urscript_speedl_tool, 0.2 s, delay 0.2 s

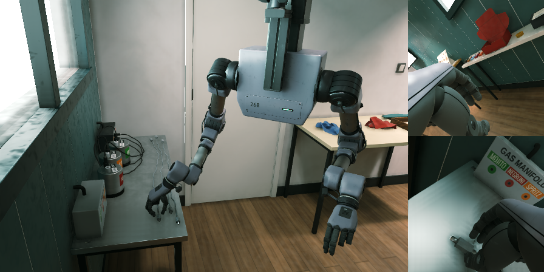R -186 849 1126, 5 100 -1, -98 4 -21, 24, tips 15 29 124, 22 67 125, 5 68 125, -11 40 66, -27 38 59. L 418 677 739, -15 95 -28, 55 32 77, 34, tips 15 -23 124, 23 -72 125, 5 -72 125, -11 -40 66, -27 -38 60. Base. Camera 878, 1 38 92, 100 -3 0

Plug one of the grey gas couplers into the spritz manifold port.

speedl(in_tool([0.001, -0.001, 0.009, 0.00, 0.00, 0.00]), a=5) # right
rq_move(212) # right
set_thumb([0.000, -0.015, 0.007]) # right
set_index([0.001, 0.008, 0.004]) # right
set_middle([0.000, 0.009, 0.004]) # right
set_ring([0.000, 0.000, 0.000]) # right
set_little([0.000, 0.000, 0.000]) # right
speedl(in_tool([0.000, 0.000, 0.000, 0.00, 0.00, 0.00]), a=5) # left
rq_move(164) # left
set_thumb([0.000, 0.000, 0.000]) # left
set_index([0.000, 0.000, 0.000]) # left
set_middle([0.000, 0.000, 0.000]) # left
set_ring([0.000, 0.000, 0.000]) # left
set_little([0.000, 0.000, 0.000]) # left
set_base([0.000, 0.000, 0.00])
